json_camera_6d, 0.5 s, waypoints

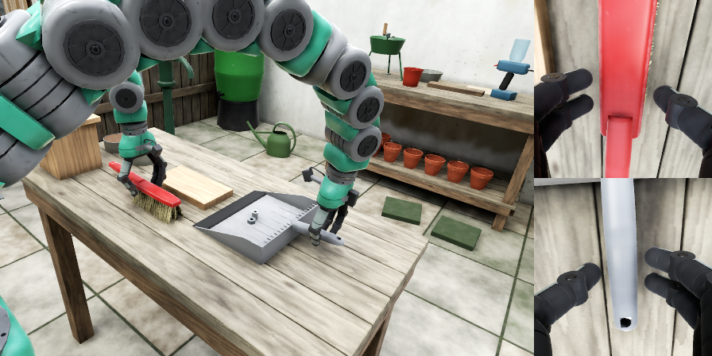R 123 122 797, -15 84 52, 61 -33 72, 35, tips 0 -27 146, 12 25 147, -12 25 147. L -312 18 933, 1 88 48, -61 38 -69, 48, tips 0 33 145, 12 -32 147, -12 -32 147. Camera 519, 6 -89 -46
{"right": {"position": [0.123, 0.122, 0.797], "rotation": [-0.775, -0.424, 0.469, 0.614, -0.332, 0.716], "gripper": 0.035, "thumb": [0.000, -0.027, 0.146], "index": [0.012, 0.025, 0.147], "middle": [-0.012, 0.025, 0.147]}, "left": {"position": [-0.312, 0.018, 0.933], "rotation": [0.789, 0.291, -0.541, -0.614, 0.384, -0.689], "gripper": 0.048, "thumb": [0.000, 0.033, 0.145], "index": [0.012, -0.032, 0.147], "middle": [-0.012, -0.032, 0.147]}}

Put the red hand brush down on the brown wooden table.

{"right": {"position": [0.127, 0.101, 0.783], "rotation": [-0.775, -0.424, 0.469, 0.614, -0.332, 0.716], "gripper": 0.077, "thumb": [0.000, -0.050, 0.146], "index": [0.012, 0.048, 0.147], "middle": [-0.012, 0.048, 0.147]}, "left": {"position": [-0.312, -0.004, 0.920], "rotation": [0.789, 0.291, -0.541, -0.614, 0.384, -0.689], "gripper": 0.080, "thumb": [0.000, 0.049, 0.145], "index": [0.012, -0.048, 0.147], "middle": [-0.012, -0.048, 0.147]}}
